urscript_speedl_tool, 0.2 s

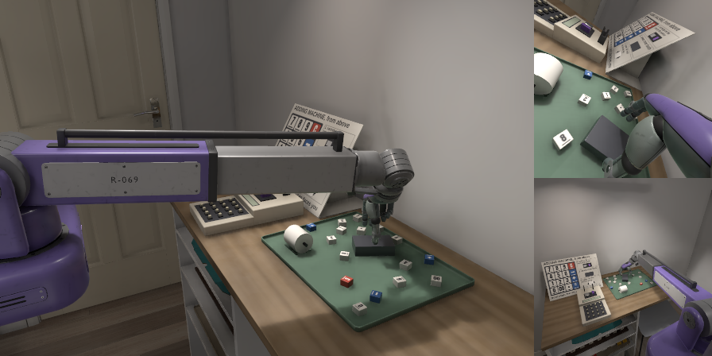R 240 496 954, -1 100 1, 4 -1 100, 75, tips 15 3 122, 24 93 122, 6 92 123, -9 31 79, -18 32 71. Base. Camera 558, -1 34 94, 100 4 0

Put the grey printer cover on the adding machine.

speedl(in_tool([-0.010, -0.006, 0.014, 0.00, 0.00, 0.00]), a=5)
rq_move(50)
set_thumb([0.000, 0.000, 0.000])
set_index([0.000, 0.000, 0.000])
set_middle([0.000, 0.000, 0.000])
set_ring([0.000, 0.000, 0.000])
set_little([0.000, 0.000, 0.000])
set_base([0.000, 0.000, 0.00])
